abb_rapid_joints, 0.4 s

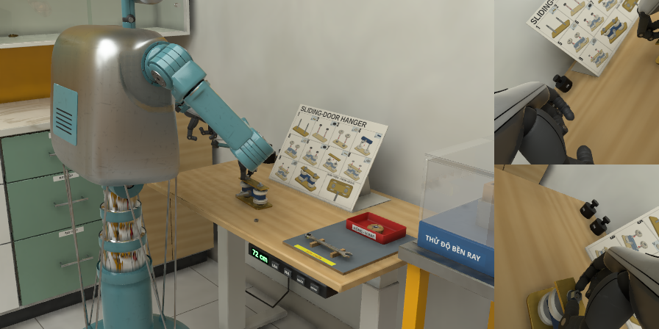R joints 40 33 -68 107 20 -61 39, 433 -72 66, 0 -2 -100, 85 52 -1, 8, tips 18 31 106, 18 64 108, 6 44 74. L joints 55 59 -78 125 29 -59 57, 427 194 142, 0 0 -100, -94 34 0, 27, tips 16 -18 106, 17 -76 107, 6 -44 74. Torso joints 323. Base. Camera -743 -1645 749, 57 76 -31, 80 -60 0
T_ROB_R: MoveAbsJ [39.6,32.6,-68.1,107.1,19.9,-60.7,39.0], vmax, fine, tool0;
T_ROB_R: g_MoveTo 8.2;
T_ROB_R: Set_thumb [17.6,30.5,106.4];
T_ROB_R: Set_index [17.5,63.9,108.4];
T_ROB_R: Set_middle [5.9,43.6,73.7];
T_ROB_L: MoveAbsJ [54.9,59.0,-77.9,125.0,28.5,-58.5,56.6], vmax, fine, tool0;
T_ROB_L: g_MoveTo 27.0;
T_ROB_L: Set_thumb [16.5,-18.0,106.2];
T_ROB_L: Set_index [16.5,-76.3,107.5];
T_ROB_L: Set_middle [6.4,-43.6,74.0];
Set_torso [323.0];
Set_base [0.0,0.0,0.0];

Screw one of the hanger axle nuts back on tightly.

T_ROB_R: MoveAbsJ [58.2,35.6,-83.0,93.6,71.8,-42.0,-23.2], vmax, fine, tool0;
T_ROB_R: g_MoveTo 8.3;
T_ROB_R: Set_thumb [17.5,30.7,106.4];
T_ROB_R: Set_index [17.2,63.7,108.3];
T_ROB_R: Set_middle [6.3,43.8,73.4];
T_ROB_L: MoveAbsJ [55.0,59.0,-77.9,125.1,28.6,-58.6,56.6], vmax, fine, tool0;
T_ROB_L: Set_thumb [16.4,-18.0,106.0];
T_ROB_L: Set_index [16.2,-77.0,107.6];
T_ROB_L: Set_middle [6.4,-43.7,73.7];
